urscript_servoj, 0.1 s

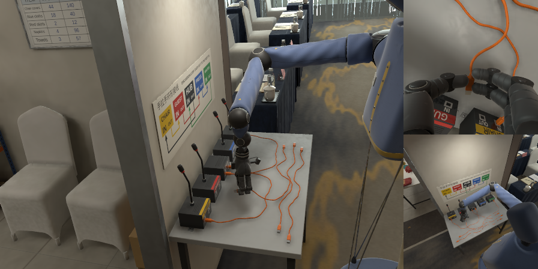R joints 85 14 -107 96 -69 -9 61, 709 82 65, 5 5 -100, -35 94 3, 5, tips 0 -15 159, 15 11 160, -15 13 160. Torso joints 827. Base. Camera 531 1491 1085, 21 -87 -45, -98 -18 -10
servoj([1.4905, 0.2447, -1.8695, 1.6842, -1.2027, -0.1623, 1.0661])
rq_move(247)
set_thumb([0.000, -0.015, 0.159])
set_index([0.015, 0.011, 0.160])
set_middle([-0.015, 0.013, 0.160])
set_torso([0.827])
set_base([0.000, 0.000, 0.0000])

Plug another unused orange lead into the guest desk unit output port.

servoj([1.4770, 0.2906, -1.8557, 1.6940, -1.2237, -0.1774, 1.1963])
rq_move(255)
set_thumb([0.000, 0.002, 0.147])
set_index([0.015, -0.002, 0.152])
set_middle([-0.015, -0.003, 0.151])
set_base([0.000, 0.000, 0.0002])
